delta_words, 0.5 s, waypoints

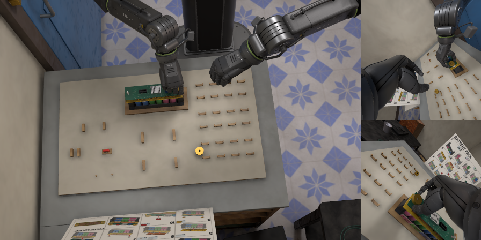R -78 1247 531, 0 100 0, 20 0 -98, 18, tips 11 18 105, 16 59 106, 6 38 58, -8 35 52, -18 33 47. L 49 1081 483, -12 98 -13, 96 15 23, 13, tips 12 -21 105, 13 -57 105, 6 -37 62, -8 -34 55, -18 -32 50. Base. Camera 1364, -5 95 32, 100 6 0

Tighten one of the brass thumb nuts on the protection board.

R right 0 close 18t496517499i506483497m500500499r500500499l500500500 L right 0 tipaway 0 open 1t500500500i500500500m500500500r500500499l500500500 B500500500
